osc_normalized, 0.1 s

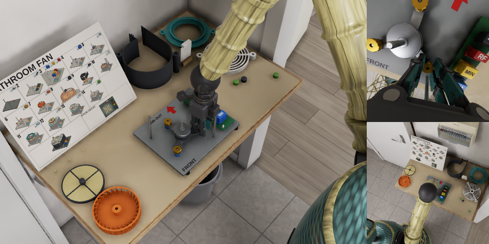R 580 -301 915, 1 0 -100, -12 -99 0, 21. Base. Camera 242 423 2008, 29 -52 -80, -87 -49 0

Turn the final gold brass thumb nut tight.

[0.000, 0.000, 0.000, 0.002, 0.000, -0.170, 0.43, 0.000, 0.000, 0.000]
